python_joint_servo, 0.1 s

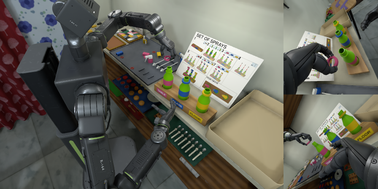R joints -8 48 -21 127 119 -22 11, 375 -72 937, -14 99 0, 99 14 0, 81, tips 13 -10 103, 18 89 104, 3 90 105, -11 90 102, -24 88 86. L joints 99 63 -84 122 88 -64 20, 468 166 1043, 1 1 -100, -75 66 0, 34, tips 12 -19 104, 20 -63 106, 5 -67 105, -8 -36 47, -18 -35 43. Torso joints 681. Base. Camera 181 -604 1569, 12 69 -71, 98 -21 -4
right.servo_j([-0.147, 0.840, -0.368, 2.211, 2.083, -0.380, 0.193])
right.gripper.move(0.081)
right.move_thumb(0.013, -0.010, 0.103)
right.move_index(0.018, 0.089, 0.104)
right.move_middle(0.003, 0.090, 0.105)
right.move_ring(-0.011, 0.090, 0.102)
right.move_little(-0.024, 0.088, 0.086)
left.servo_j([1.724, 1.105, -1.474, 2.131, 1.529, -1.123, 0.350])
left.gripper.move(0.034)
left.move_thumb(0.012, -0.019, 0.104)
left.move_index(0.020, -0.063, 0.106)
left.move_middle(0.005, -0.067, 0.105)
left.move_ring(-0.008, -0.036, 0.047)
left.move_little(-0.018, -0.035, 0.043)
torso.move(0.681)
base.move(0.000, 0.000, 0.000)

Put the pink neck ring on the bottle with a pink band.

left.servo_j([1.700, 0.992, -1.464, 2.115, 1.552, -1.096, 0.307])
left.gripper.move(0.019)
left.move_thumb(0.014, -0.034, 0.100)
left.move_index(0.019, -0.056, 0.104)
left.move_middle(0.005, -0.060, 0.104)
left.move_ring(-0.009, -0.036, 0.047)
left.move_little(-0.018, -0.034, 0.043)
